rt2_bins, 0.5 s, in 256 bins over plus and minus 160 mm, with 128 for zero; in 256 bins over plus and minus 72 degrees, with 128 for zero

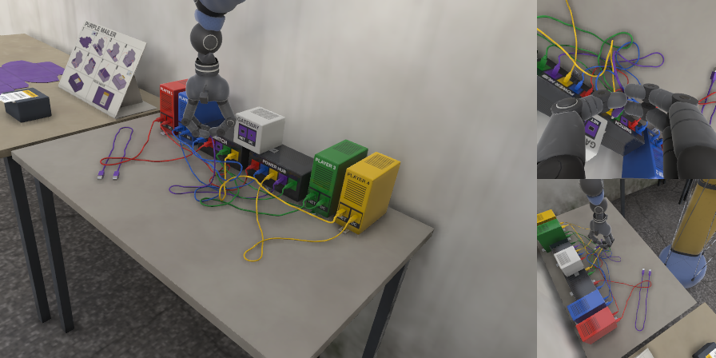R 581 -671 168, 7 -6 -100, 11 99 -5, 0, tips 0 -11 158, 15 6 159, -15 7 160. Base. Camera -518 -732 673, 86 -9 -50, -4 -99 11

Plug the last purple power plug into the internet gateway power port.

0 129 98 109 128 128 120 255 128 128 128 128 128 128 128 128 128 128 128 128
